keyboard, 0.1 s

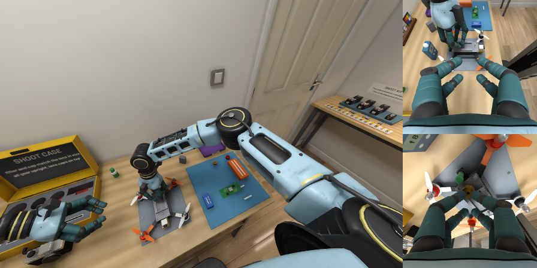R -195 568 254, -3 99 -12, 98 1 -20, 7, tips 18 -14 133, 19 10 130, -19 10 131, -19 -10 131. L -318 469 143, 72 62 32, 41 0 -91, 26, tips 19 21 131, 19 -21 131, -19 -21 131, -19 21 131. Base. Camera 1460, 0 67 75, 100 0 0

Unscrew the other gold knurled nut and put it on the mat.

R> z5 thumb 0 2 -1 index 0 1 1 L> x1
